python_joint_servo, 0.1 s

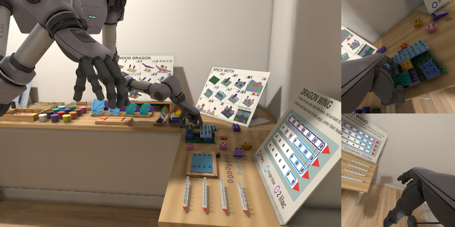R joints 7 24 133 21 -101 16, 451 -330 307, 0 0 -100, 100 0 0, 96, tips 15 -12 123, 26 105 124, 5 106 125, -16 106 122, -40 102 103. L joints -23 13 106 -11 -58 44, 326 383 27, -8 -2 -100, -84 -54 8, 15, tips 15 -25 109, 23 -66 109, 5 -45 63, -12 -43 56, -28 -41 51. Torso joints 633. Base. Camera 838 -745 414, -46 85 -25, 88 48 -1
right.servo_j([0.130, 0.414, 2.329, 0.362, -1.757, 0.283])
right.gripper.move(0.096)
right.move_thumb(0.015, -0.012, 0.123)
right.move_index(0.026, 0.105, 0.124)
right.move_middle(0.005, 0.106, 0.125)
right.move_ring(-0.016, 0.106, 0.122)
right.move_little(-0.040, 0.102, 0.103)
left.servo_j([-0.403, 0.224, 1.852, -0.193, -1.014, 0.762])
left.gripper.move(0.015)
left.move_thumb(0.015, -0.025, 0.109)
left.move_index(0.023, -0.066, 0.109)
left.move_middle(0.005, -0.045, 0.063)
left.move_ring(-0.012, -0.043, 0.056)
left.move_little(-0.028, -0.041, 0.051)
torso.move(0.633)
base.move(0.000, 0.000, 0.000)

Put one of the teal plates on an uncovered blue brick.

right.servo_j([0.130, 0.416, 2.329, 0.364, -1.758, 0.285])
left.servo_j([-0.398, 0.220, 1.833, -0.193, -1.008, 0.759])
left.gripper.move(0.000)
left.move_thumb(0.019, -0.048, 0.098)
left.move_index(0.021, -0.045, 0.097)
left.move_middle(0.005, -0.044, 0.064)
